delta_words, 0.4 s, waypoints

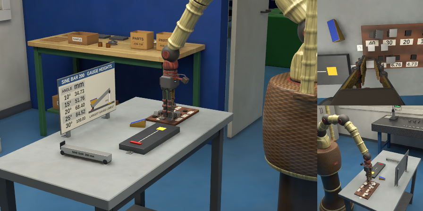R 49 722 2208, -1 100 0, 51 0 86, 24. Camera 777, 0 30 95, 100 0 0

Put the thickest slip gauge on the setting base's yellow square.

R left 28 up 28 near 95 tipaway 0 close 8
